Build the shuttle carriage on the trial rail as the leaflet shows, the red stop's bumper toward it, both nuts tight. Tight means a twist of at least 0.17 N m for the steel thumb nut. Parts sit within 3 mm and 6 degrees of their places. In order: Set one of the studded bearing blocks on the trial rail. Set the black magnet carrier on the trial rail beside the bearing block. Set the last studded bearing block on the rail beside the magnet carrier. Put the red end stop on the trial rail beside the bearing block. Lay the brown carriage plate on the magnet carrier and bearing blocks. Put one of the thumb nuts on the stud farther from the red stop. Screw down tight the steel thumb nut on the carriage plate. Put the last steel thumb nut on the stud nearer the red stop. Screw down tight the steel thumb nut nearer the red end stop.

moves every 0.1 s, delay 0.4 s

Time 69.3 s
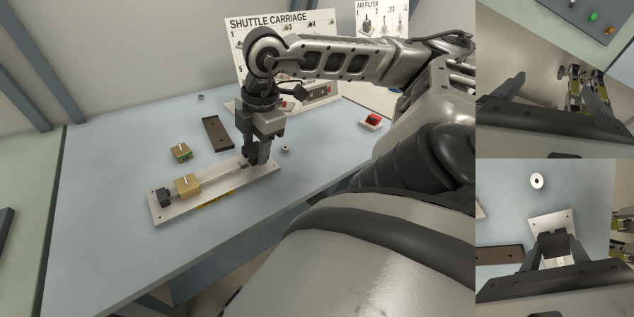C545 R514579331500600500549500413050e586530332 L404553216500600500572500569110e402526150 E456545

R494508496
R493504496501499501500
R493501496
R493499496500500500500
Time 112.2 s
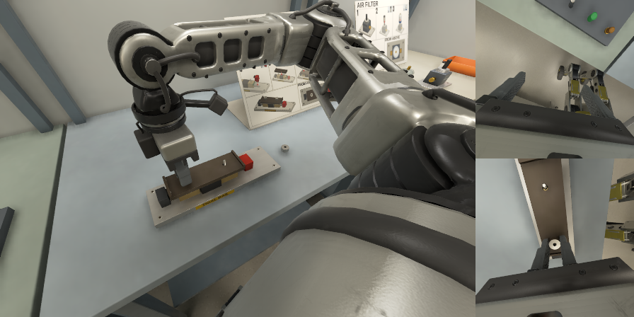C545 R477574310500600500545500411021e540522346 L404552216500600500572500569110e402527151 E456545

R500500501500557500500
R500500501501557500500
R500500501501556500500e501493499
R500500501500556500500
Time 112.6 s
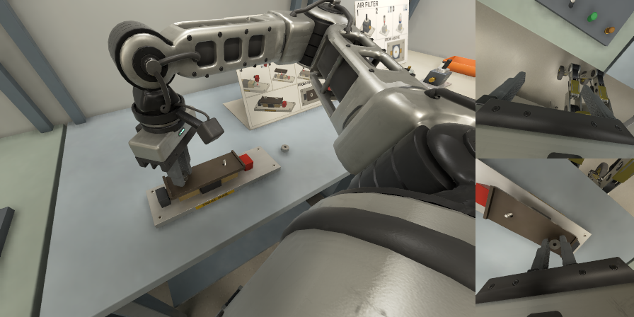C545 R477574310500600500463500407021e540521346 L404552216500600500572500569110e402527151 E456545

R500500501500557500500
R500500502500557500500
R500500502501554500500e501493499
R501500502501542500500
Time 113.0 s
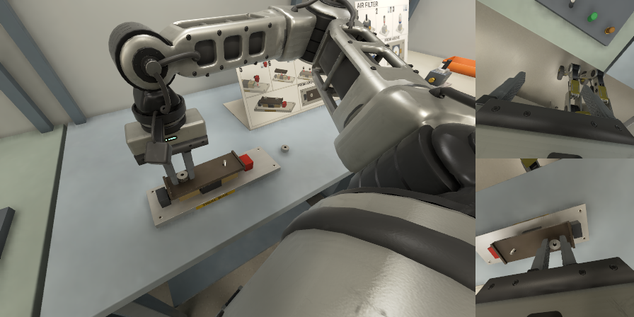C545 R477574310500600500410500456021e540519345 L404553216500600500572500569110e402527151 E456545

R500500501500528500500
R500500501500514500500
hold
hold
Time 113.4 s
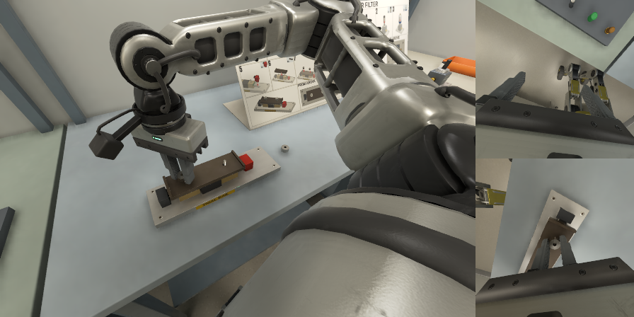C545 R477574311500600500411500546021e540517345 L404552216500600500572500569110e402527151 E456545

R500500501500500500515
R500500501500500500510
hold
hold
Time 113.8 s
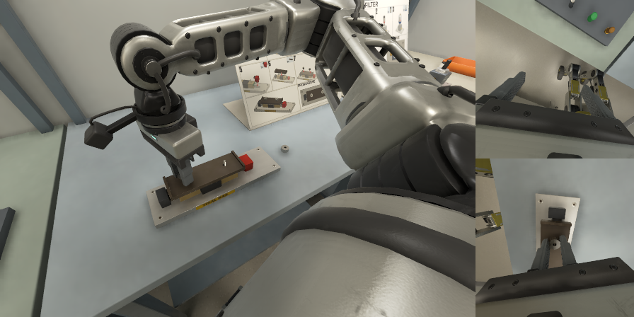C545 R477574311500600500426500567021e540516345 L404553216500600500572500569110e402527151 E456545

R500500499501496500500
R500500500500476500500
R500500500500454500500
R500500500500444500500
